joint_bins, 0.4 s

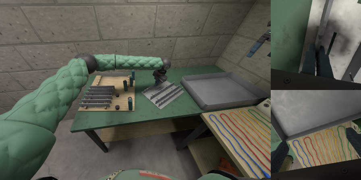R joints -3 108 9 97 109 -93 9, 623 -714 350, 0 0 -100, 0 -100 0, 110. L joints 87 6 -97 87 79 -86 28, 757 -212 40, 13 9 -99, -80 -57 -16, 5. Torso joints 603. Base. Head -2 43. Camera 144 -10 566, 72 -2 -69, -3 -100 -1

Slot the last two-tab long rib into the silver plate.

129 127 127 129 127 128 128 255 125 131 132 125 136 132 121 0 130 128 128 128 128 128
